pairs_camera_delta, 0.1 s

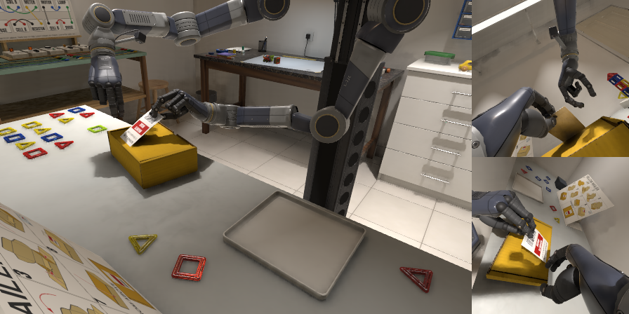R -324 -131 820, -5 85 53, 34 51 -79, 31, tips 15 24 125, 23 70 126, 6 70 126, -10 40 66, -22 39 60. L -214 -112 801, -78 51 -36, 24 77 59, 0, tips 14 -43 123, 22 -53 125, 6 -52 125, -10 -43 56, -22 -42 51. Base. Camera 1209, 3 -88 -47

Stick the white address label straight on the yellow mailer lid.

R: position x=+18 y=+13 z=-1 rotation rx=-0.2 ry=+6.2 rz=+3.2 grip=-1 thumb thumb_x=+0 thumb_y=+0 thumb_z=+0 ring ring_x=+0 ring_y=+0 ring_z=-1 little little_x=+0 little_y=+0 little_z=-1 | L: position x=+6 y=+10 z=+10 rotation rx=+2.4 ry=+1.5 rz=-2.8 thumb thumb_x=+2 thumb_y=-26 thumb_z=-13 index index_x=-3 index_y=+18 index_z=-9 middle middle_x=-1 middle_y=+16 middle_z=-10 ring ring_x=+0 ring_y=+1 ring_z=+0 little little_x=+1 little_y=+0 little_z=+0 | base forward=+0 left=+0 turn_left=+0.0
